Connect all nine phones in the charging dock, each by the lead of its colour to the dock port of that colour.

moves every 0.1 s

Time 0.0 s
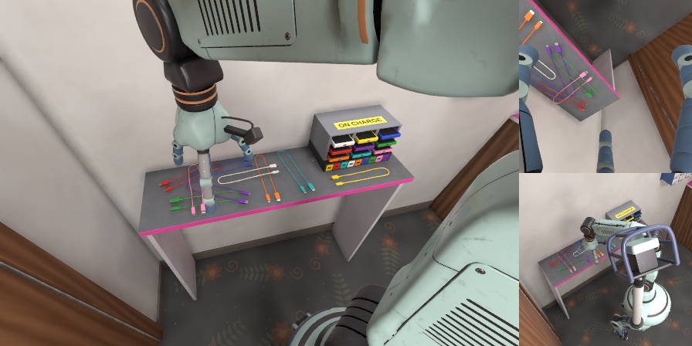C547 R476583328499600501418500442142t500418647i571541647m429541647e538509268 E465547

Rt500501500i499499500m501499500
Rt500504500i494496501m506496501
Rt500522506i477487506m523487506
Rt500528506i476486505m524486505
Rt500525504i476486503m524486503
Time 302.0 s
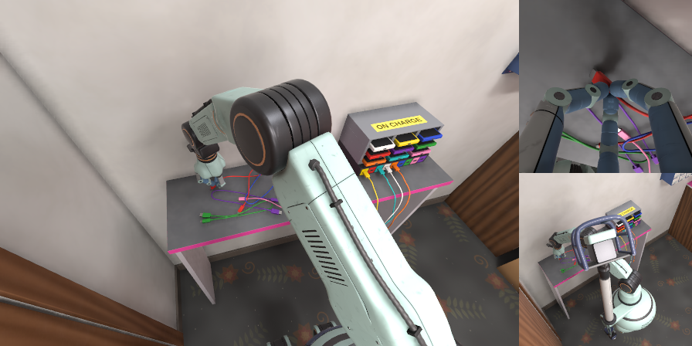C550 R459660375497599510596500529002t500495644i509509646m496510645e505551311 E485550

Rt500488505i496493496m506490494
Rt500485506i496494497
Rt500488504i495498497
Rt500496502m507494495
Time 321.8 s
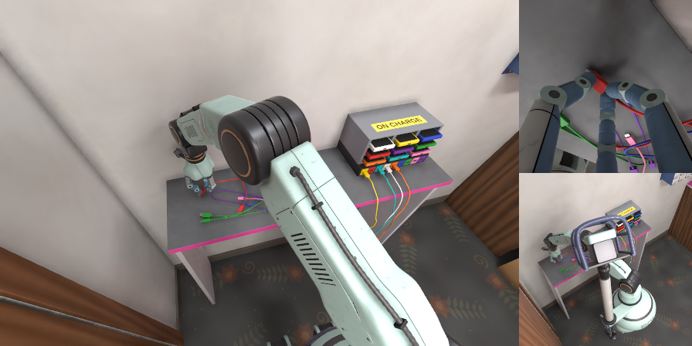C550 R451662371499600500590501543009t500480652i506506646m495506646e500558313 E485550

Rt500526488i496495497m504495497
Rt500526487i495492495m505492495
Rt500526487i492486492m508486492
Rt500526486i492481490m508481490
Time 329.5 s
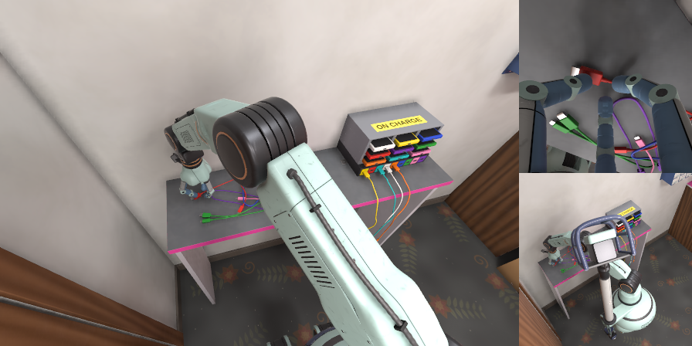C550 R449664367500600500590500543024t500474644i515508646m485508647e498557312 E485550

Rt500482501
Rt500480502
Rt500489502
Rt500505502
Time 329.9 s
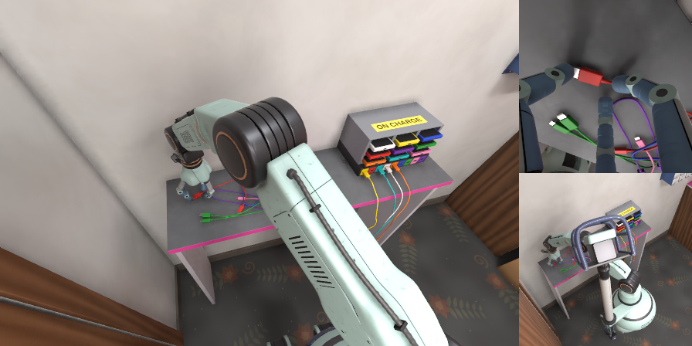C550 R449664367500600500590500543037t500454647i515508646m485508647e499557312 E485550

Rt500512501
R500499500t500511500
R501493500t500511499
R502487501t500505499
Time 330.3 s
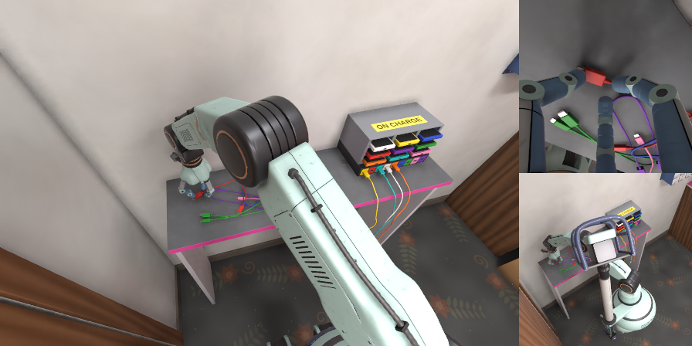C550 R449662367500600500590500543027t500469647i515509646m485508647e499557311 E485550

R502489501t500501500
R501496500t500498500
hold
hold
R497500500500495500500
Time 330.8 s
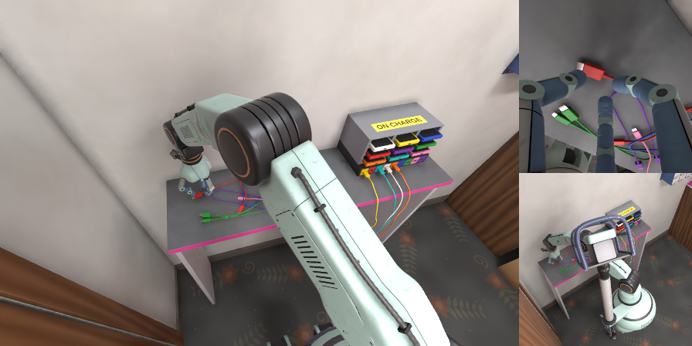C550 R449660368500600500590500543028t500468647i515509646m485508647e500555311 E485550

R495500501500490500500
R494500502500488500500
R495500502500489500500
R497500500500493500500
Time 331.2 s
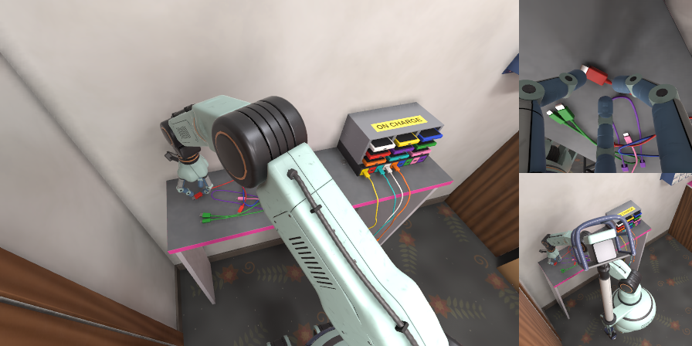C550 R447660368500600500582500557028t500468647i515509646m485508647e498557311 E485550

R499500500
hold
hold
Ri498499500m501499500
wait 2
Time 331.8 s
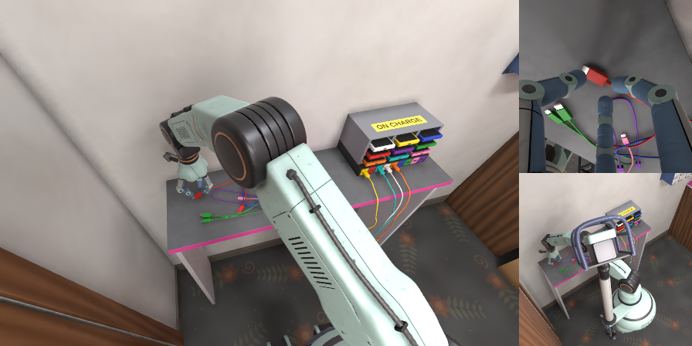C550 R447660368500600500581500559026t500468647i513508647m486508647e498557311 E485550

hold
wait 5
R500505500
R500510500500501500500
R500510500
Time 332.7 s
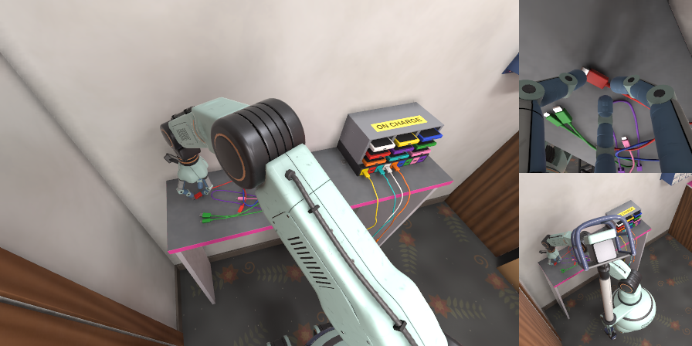C550 R447662368500600500581500558026t500468647i513507646m486508647e498558312 E485550

R500507500
R500505500
R500504500
R500503500
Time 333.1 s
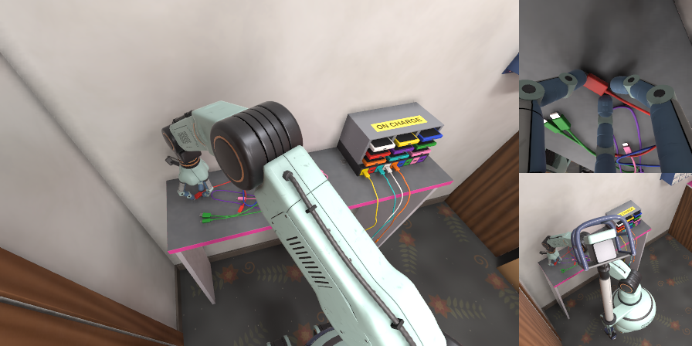C550 R447664368500600500581500558026t500468647i513507646m486508647e497559312 E485550

hold
R500502500
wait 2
Rt500499500i491495498m508495499
Ri489494496m511494496
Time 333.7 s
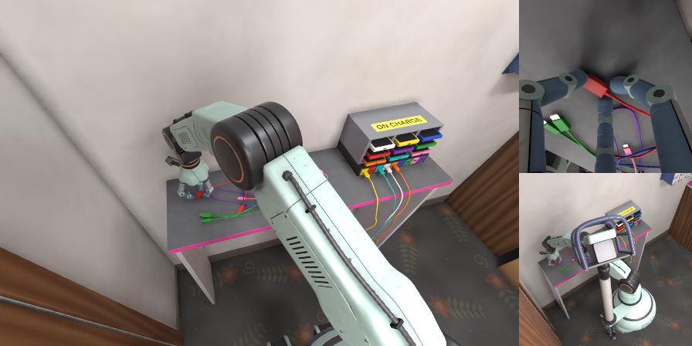C550 R447665368500600500581500558023t500468646i511507646m487507647e497559312 E485550

Ri490494496m515492493
Ri486492492m517491490
Rt500503500i483489489m515491491
Rt500505500i483490488
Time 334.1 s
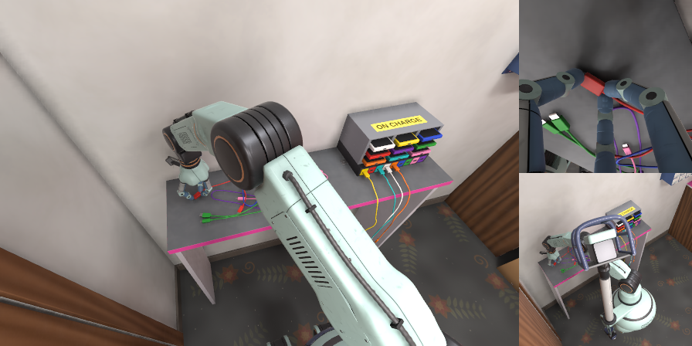C550 R447665368500600500581500558016t500465647i505502644m493503645e497559312 E485550

Rt500509499i482490487
Rt500512498i481491486
hold
hold
hold
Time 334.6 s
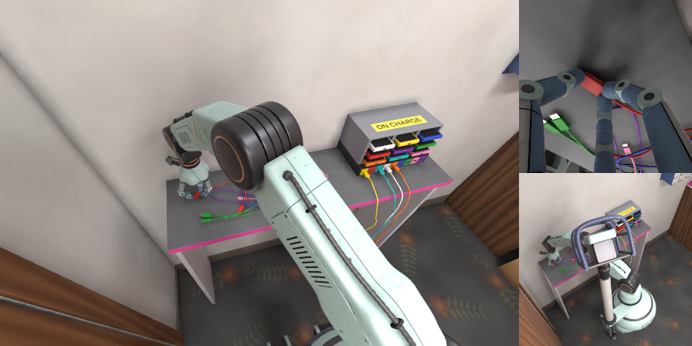C550 R447664368499600500581500558015t500466648i504502644m493503645e497559312 E485550

R500500499t500505498i497499498
R499498499t500507497i496499497
R499497499t500509496i494499496
R499495499t500510496i491498494
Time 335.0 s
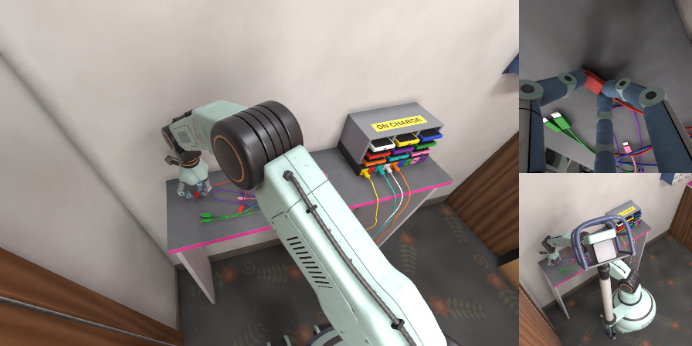C550 R447664368500600500581500558012t500470645i506501644m494502645e498559312 E485550

R498495499i488499493
R498495499t500503499i485499492
R498496499
R498497499
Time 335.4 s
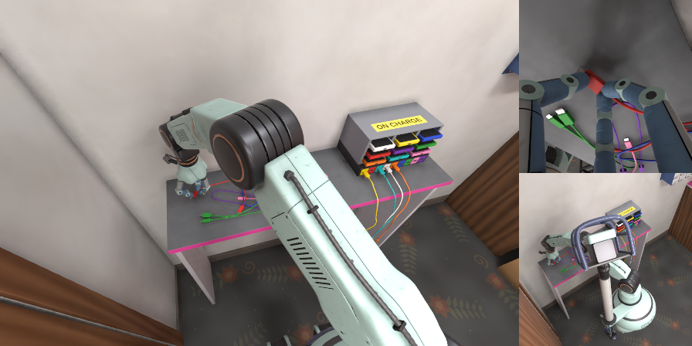C550 R446661367500600500581500558011t500472645i505501643m494502645e497558311 E485550

R499498499
hold
R500500500
hold
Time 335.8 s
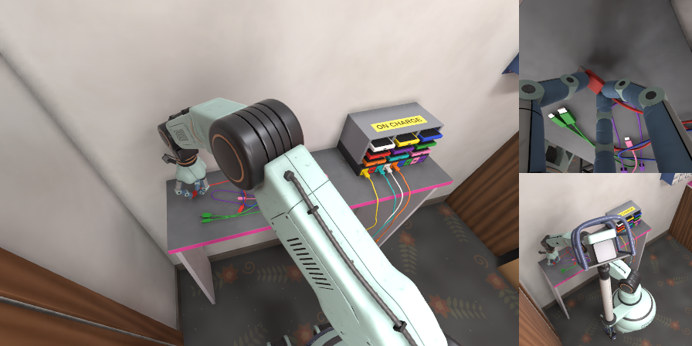C550 R446661367500600500581500558011t500471645i505501643m494502645e497558311 E485550

Rt500506502i496500499
Rt500508504i493501499
Ri491501498
Ri487500496m512494492
